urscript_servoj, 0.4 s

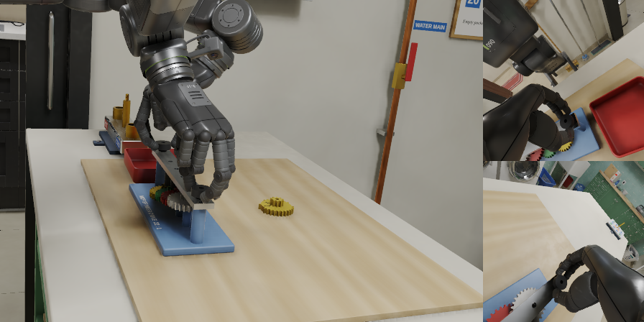R joints 111 18 -115 108 83 -99 150, 437 -120 100, 0 0 -100, 43 -90 0, 22, tips 15 28 124, 25 64 126, 6 66 126, -10 42 56, -22 42 51. L joints 97 18 -102 70 127 -105 -126, 441 104 101, 0 1 -100, 100 3 0, 23, tips 15 -28 124, 24 -65 126, 6 -65 126, -10 -43 56, -22 -42 51. Torso joints 299. Base. Camera 194 -827 355, 37 89 -28, 93 -36 10
servoj([1.9291, 0.3131, -2.0107, 1.8811, 1.4465, -1.7302, 2.6237]) # right
rq_move(196) # right
set_thumb([0.015, 0.028, 0.124]) # right
set_index([0.025, 0.064, 0.126]) # right
set_middle([0.006, 0.066, 0.126]) # right
set_ring([-0.010, 0.042, 0.056]) # right
set_little([-0.022, 0.042, 0.051]) # right
servoj([1.6876, 0.3216, -1.7859, 1.2161, 2.2157, -1.8242, -2.2067]) # left
rq_move(195) # left
set_thumb([0.015, -0.028, 0.124]) # left
set_index([0.024, -0.065, 0.126]) # left
set_middle([0.006, -0.065, 0.126]) # left
set_ring([-0.010, -0.043, 0.056]) # left
set_little([-0.022, -0.042, 0.051]) # left
set_torso([0.299])
set_base([0.000, 0.000, 0.0000])

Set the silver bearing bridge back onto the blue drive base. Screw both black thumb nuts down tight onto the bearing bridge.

servoj([2.0134, 0.5326, -2.1031, 2.1595, 1.0604, -1.3520, 2.0235]) # right
rq_move(160) # right
set_thumb([0.015, 0.021, 0.124]) # right
set_index([0.024, 0.073, 0.125]) # right
set_middle([0.006, 0.072, 0.125]) # right
set_ring([-0.010, 0.040, 0.062]) # right
set_little([-0.021, 0.040, 0.056]) # right
servoj([1.7129, 0.5694, -1.8089, 1.4353, 2.3409, -1.3606, -1.5658]) # left
rq_move(158) # left
set_thumb([0.015, -0.022, 0.124]) # left
set_index([0.024, -0.073, 0.125]) # left
set_middle([0.006, -0.072, 0.125]) # left
set_ring([-0.010, -0.041, 0.063]) # left
set_little([-0.021, -0.039, 0.057]) # left
set_base([0.000, 0.000, -0.0001])
